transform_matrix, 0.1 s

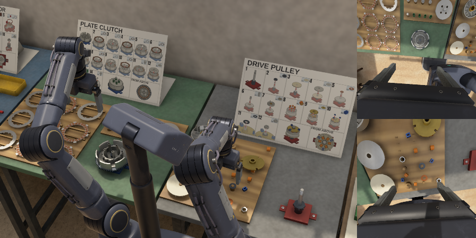R 366 -63 125, 0 -1 -100, -8 -100 1, 110. L 323 392 357, 0 0 -100, 0 -100 0, 110. Base. Camera -654 -397 1432, 65 30 -70, 37 -93 -6
right matrix: 0.997 -0.082 0.002 0.366 -0.082 -0.997 -0.006 -0.063 0.003 0.006 -1.000 0.125; gripper: 0.110
left matrix: 1.000 0.000 -0.002 0.323 0.000 -1.000 0.000 0.392 -0.002 0.000 -1.000 0.357; gripper: 0.110
base: 0.000 0.000 0.000

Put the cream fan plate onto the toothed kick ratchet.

right matrix: 0.998 -0.066 0.001 0.362 -0.066 -0.998 -0.007 -0.011 0.002 0.006 -1.000 0.110
left matrix: 1.000 0.000 -0.001 0.323 0.000 -1.000 0.001 0.392 -0.001 -0.001 -1.000 0.357
